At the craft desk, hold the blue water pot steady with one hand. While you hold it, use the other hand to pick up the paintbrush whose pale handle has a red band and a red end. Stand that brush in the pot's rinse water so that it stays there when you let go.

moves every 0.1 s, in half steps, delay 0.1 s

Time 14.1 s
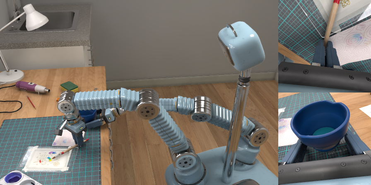C530 R438723562408539501500499600090e572700551 L434724521509599510426500567008e509670515

L510428548512490493500
L515424571516486491500
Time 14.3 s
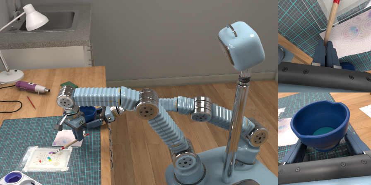C530 R438723562408539501500499600090e572700551 L435718524511599513424499565008e509670515

L516426589518484491500
L520430601518484491500
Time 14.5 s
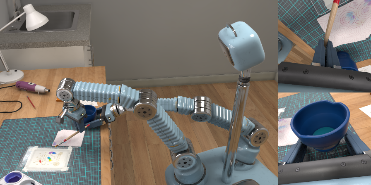C530 R438723562408539501500499600090e572700551 L436711531513597519421498561008e507671516

L520436607518484491500
L519444609516486491500
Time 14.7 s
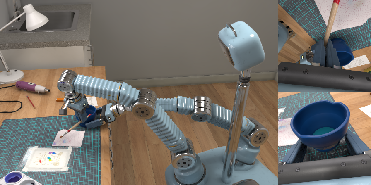C530 R438723562408539501500499600090e572700551 L438704541514596525418497557007e506671517

L519448613516486491500
L519452615516486491500
